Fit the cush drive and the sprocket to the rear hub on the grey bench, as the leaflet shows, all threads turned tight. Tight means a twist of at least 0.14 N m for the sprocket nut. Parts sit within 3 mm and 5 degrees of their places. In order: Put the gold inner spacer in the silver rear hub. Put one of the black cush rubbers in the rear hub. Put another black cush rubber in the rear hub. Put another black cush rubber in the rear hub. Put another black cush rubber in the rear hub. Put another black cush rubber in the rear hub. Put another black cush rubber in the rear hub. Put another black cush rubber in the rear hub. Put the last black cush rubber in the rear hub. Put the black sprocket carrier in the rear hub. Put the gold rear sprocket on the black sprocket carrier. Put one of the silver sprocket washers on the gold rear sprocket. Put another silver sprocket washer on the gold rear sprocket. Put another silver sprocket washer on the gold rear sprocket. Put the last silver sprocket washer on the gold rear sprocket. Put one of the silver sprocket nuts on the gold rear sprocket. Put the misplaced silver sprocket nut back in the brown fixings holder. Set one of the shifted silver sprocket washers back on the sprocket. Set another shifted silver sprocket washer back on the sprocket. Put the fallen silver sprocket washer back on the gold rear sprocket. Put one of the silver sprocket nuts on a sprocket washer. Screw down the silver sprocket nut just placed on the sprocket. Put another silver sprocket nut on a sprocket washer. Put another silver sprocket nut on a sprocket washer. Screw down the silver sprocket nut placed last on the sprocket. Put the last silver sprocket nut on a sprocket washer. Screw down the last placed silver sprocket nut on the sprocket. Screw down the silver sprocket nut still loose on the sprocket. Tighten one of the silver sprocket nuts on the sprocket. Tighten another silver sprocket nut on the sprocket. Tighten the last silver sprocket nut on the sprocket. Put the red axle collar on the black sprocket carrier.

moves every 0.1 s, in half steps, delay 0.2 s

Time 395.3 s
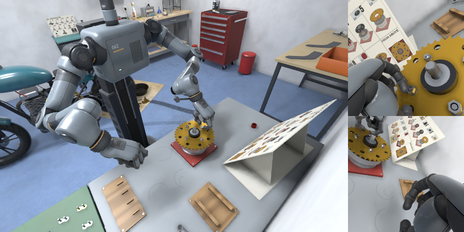C541 R454622327499600500600501502007t517530608i525563609m506544574r487540567e362607369 L523643392500600500425500567010t517472608i526435609m506456575r487460567e518600498

L535500491
L543500522
L523500541
L492498539
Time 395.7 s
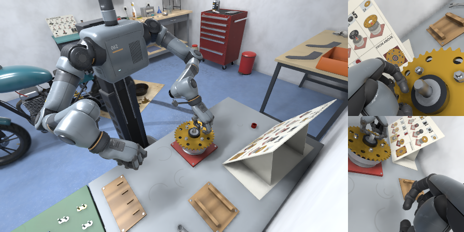C541 R453622326500600500600500502007t517530608i525563609m506544574r487540567e362607369 L524643386500600501426500567011t518474608i526436609m506456575r487460567e518599494

L464500512
L457500478
L477500459e496498460
L506502459e501490465
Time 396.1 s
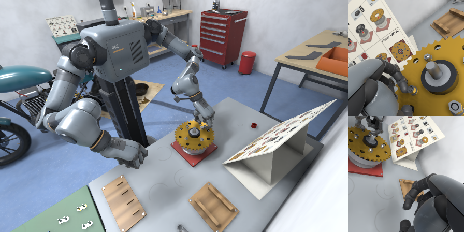C541 R454622327499600500600501502007t517530608i525563609m506544574r487540567e363607369 L523643392500600500425500566011t517472608i526434610m506456575r487460567e517601497

L537500490
L543500524
L523500541
L492498539
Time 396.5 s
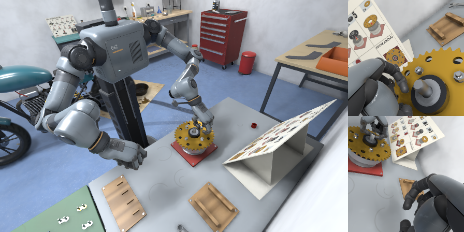C541 R453622326500600500600500502007t517530608i525563609m506544574r487540567e362608369 L523643385500600501426500567010t518473608i526436609m506456575r487460567e518599492

L463500510
L457500478
L479500460
L506500461
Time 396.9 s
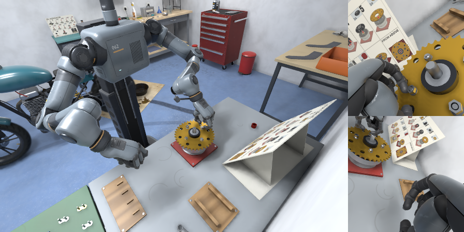C541 R454622327499600500600501502007t517530608i525563609m506544574r487540567e363608369 L524643392500600500425500567010t517472608i526435609m506456575r487460567e518600498

L535500491e507486496
L543500522
L523500541
L492500539
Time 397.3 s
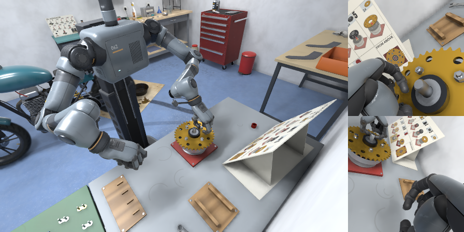C541 R453622326500600500600500502007t517530608i525563609m506544574r487540567e362607369 L524643386500600501426500567011t518474608i526436609m506456575r487460567e518599494

L463500510
L457500478
L479500460
L508500461
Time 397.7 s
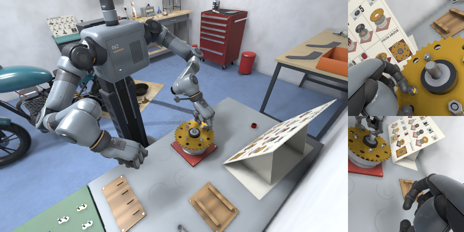C541 R454622327499600500600501502007t517530608i525563609m506544574r487540567e362608369 L523643392500600500425500567010t517472608i526435609m506456575r487460567e518600498

L535498491
L543500524e513488526
L521500542e513492540
L492500539
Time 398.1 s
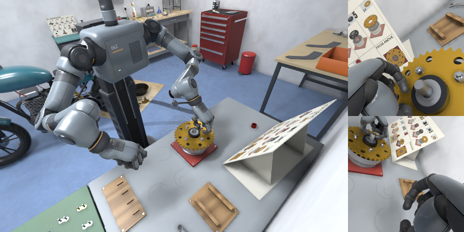C541 R453622326500600500600500502007t517530608i525563609m506544574r487540567e362608369 L523643385500600501426500567010t518473608i526436609m506456575r487460567e517600493

L463502510
L457500478
L479500460
L508500461
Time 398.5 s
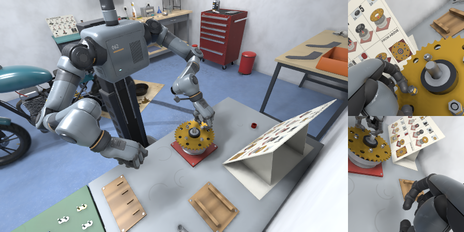C541 R454622327499600500600501502007t517530608i525563609m506544574r487540567e362608369 L523643392500600500425500567010t517472608i526435609m506456575r487460567e518600498

L535498491
L542500520
L519500526
L489500513
